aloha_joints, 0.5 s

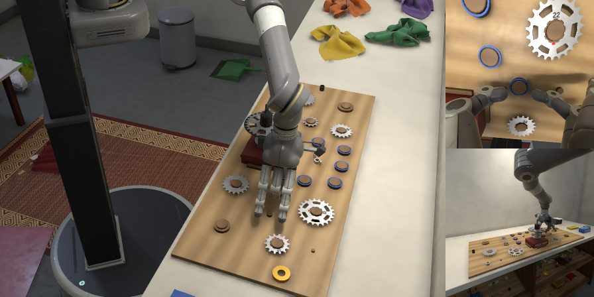R joints 3 99 -70 93 76 84 0, 418 -426 39, 0 0 -100, -54 -84 0, 41, tips 0 -33 158, 30 125 157, 0 31 160, -30 123 159. Torso joints 920. Base. Camera 22 -1268 924, 21 74 -64, 96 -28 -1
[0.048, 1.737, -1.227, 1.616, 1.334, 1.474, -0.003, 0.27, 0.000, -0.033, 0.158, 0.030, 0.125, 0.157, 0.000, 0.031, 0.160, -0.030, 0.123, 0.159, 0.920, 0.000, 0.000, 0.000]

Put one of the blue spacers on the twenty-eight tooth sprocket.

[0.055, 1.761, -1.211, 1.594, 1.362, 1.451, 0.010, 0.27, 0.000, -0.033, 0.158, 0.030, 0.125, 0.157, 0.000, 0.031, 0.160, -0.030, 0.125, 0.157, 0.920, 0.000, 0.000, 0.000]
